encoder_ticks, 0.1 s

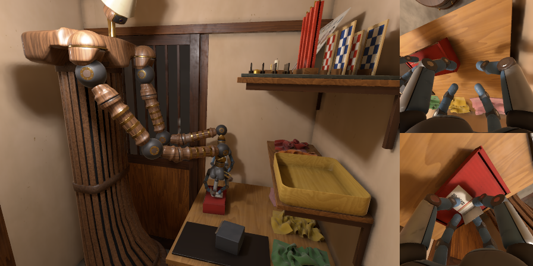R joints -24 29 -17 60 14 -94 -149, 602 125 916, -14 1 -99, -98 -12 14, 46, tips 0 -33 179, 33 0 179, 0 33 179, -33 0 179. L joints 9 9 8 95 14 -101 -75, 622 317 975, 12 -24 -96, -47 84 -26, 70, tips 0 45 179, 45 0 179, 0 -45 179, -45 0 179. Torso joints 644. Base. Camera 815 -1073 1624, -25 93 -26, 97 26 2
1780,2383,1859,2729,2203,981,356,46,0,-33,179,33,0,179,0,33,179,-33,0,179,2145,2154,2140,3132,2207,897,1200,70,0,45,179,45,0,179,0,-45,179,-45,0,179,644,0,0,2048

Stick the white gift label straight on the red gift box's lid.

1780,2383,1859,2728,2203,981,356,46,0,-33,178,33,0,179,0,33,179,-33,0,179,2145,2154,2140,3131,2207,897,1200,71,0,45,179,45,0,179,0,-45,179,-45,0,179,644,0,0,2048
